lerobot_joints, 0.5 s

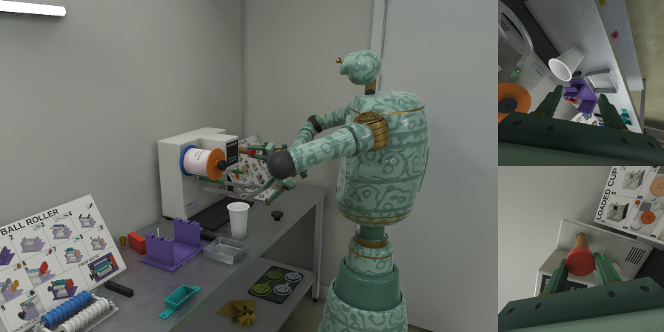R joints 73 43 -105 114 11 -115 28, 559 -232 1059, 96 -27 1, -12 -48 -87, 47. L joints 80 37 -103 136 64 -113 -6, 407 119 988, 64 -1 -77, -43 83 -36, 66. Torso joints 385. Base. Camera 120 1532 1520, 24 -93 -28, -97 -25 -1
{"right_j1.pos": 73.5, "right_j2.pos": 42.7, "right_j3.pos": -105.4, "right_j4.pos": 113.8, "right_j5.pos": 10.8, "right_j6.pos": -114.9, "right_j7.pos": 27.9, "right_grip.pos": 42, "left_j1.pos": 80.0, "left_j2.pos": 36.5, "left_j3.pos": -103.0, "left_j4.pos": 136.0, "left_j5.pos": 64.2, "left_j6.pos": -113.3, "left_j7.pos": -5.5, "left_grip.pos": 60, "t1.pos": 385.1, "forward.pos": 0.0, "left.pos": 0.0, "turn_left.pos": 0.0}

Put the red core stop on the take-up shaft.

{"right_j1.pos": 74.1, "right_j2.pos": 42.6, "right_j3.pos": -105.7, "right_j4.pos": 112.6, "right_j5.pos": 10.4, "right_j6.pos": -113.2, "right_j7.pos": 27.6, "right_grip.pos": 33, "left_j1.pos": 80.0, "left_j2.pos": 36.5, "left_j3.pos": -103.0, "left_j4.pos": 135.9, "left_j5.pos": 64.2, "left_j6.pos": -113.3, "left_j7.pos": -5.5, "left_grip.pos": 60, "t1.pos": 385.1, "forward.pos": -0.1, "left.pos": -0.2, "turn_left.pos": 0.0}
